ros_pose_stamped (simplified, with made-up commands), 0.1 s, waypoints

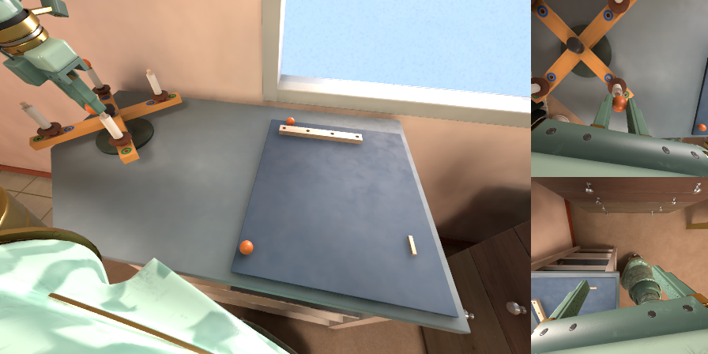R 389 -362 257, 0 0 -100, -84 -54 0, 110. L 320 532 189, 17 0 -99, 13 -99 2, 25. Base. Head 30 52. Camera 171 38 433, 53 31 -79, 50 -87 0
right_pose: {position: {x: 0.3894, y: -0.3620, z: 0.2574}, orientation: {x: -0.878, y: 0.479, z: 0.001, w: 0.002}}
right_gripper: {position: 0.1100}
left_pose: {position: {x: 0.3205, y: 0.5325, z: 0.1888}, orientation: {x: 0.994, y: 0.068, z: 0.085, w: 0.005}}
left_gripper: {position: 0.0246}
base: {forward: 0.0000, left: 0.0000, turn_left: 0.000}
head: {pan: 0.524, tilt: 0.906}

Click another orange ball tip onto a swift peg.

right_pose: {position: {x: 0.3897, y: -0.3618, z: 0.2575}, orientation: {x: -0.878, y: 0.479, z: 0.001, w: 0.002}}
left_pose: {position: {x: 0.3288, y: 0.5376, z: 0.1847}, orientation: {x: 0.994, y: 0.067, z: 0.086, w: 0.003}}
left_gripper: {position: 0.0129}
base: {forward: -0.0001, left: 0.0000, turn_left: 0.001}
head: {pan: 0.515, tilt: 0.907}
